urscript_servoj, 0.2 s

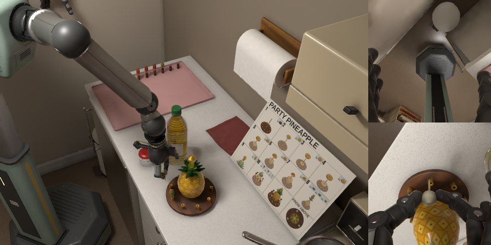R joints 56 134 -120 96 -27 14 52, -54 -723 113, 4 -10 -99, 100 8 3, 15, tips 0 -18 144, 23 79 145, 0 14 146, -23 79 145. L joints 123 19 -125 92 -66 30 -111, 570 125 308, 0 0 -100, 0 -100 0, 126, tips 0 76 145, 23 -74 147, 0 -74 147, -23 -74 147. Torso joints 920. Base. Camera -794 -1083 1113, 68 26 -68, 36 -93 0
servoj([0.9772, 2.3386, -2.0975, 1.6837, -0.4760, 0.2378, 0.9057]) # right
rq_move(225) # right
set_thumb([0.000, -0.018, 0.144]) # right
set_index([0.023, 0.079, 0.145]) # right
set_middle([0.000, 0.014, 0.146]) # right
set_ring([-0.023, 0.079, 0.145]) # right
servoj([2.1406, 0.3295, -2.1769, 1.5972, -1.1553, 0.5256, -1.9286]) # left
rq_move(0) # left
set_thumb([0.000, 0.076, 0.145]) # left
set_index([0.023, -0.074, 0.147]) # left
set_middle([0.000, -0.074, 0.147]) # left
set_ring([-0.023, -0.074, 0.147]) # left
set_torso([0.920])
set_base([0.000, 0.000, 0.0000])

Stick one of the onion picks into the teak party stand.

servoj([0.9926, 2.2884, -2.0994, 1.6188, -0.4930, 0.2353, 0.9475]) # right
rq_move(254) # right
set_thumb([0.000, -0.010, 0.141]) # right
set_index([0.023, 0.078, 0.145]) # right
set_middle([0.000, 0.002, 0.141]) # right
servoj([2.1423, 0.3326, -2.1758, 1.6023, -1.1556, 0.5241, -1.9268]) # left
set_base([0.000, 0.000, 0.0002])
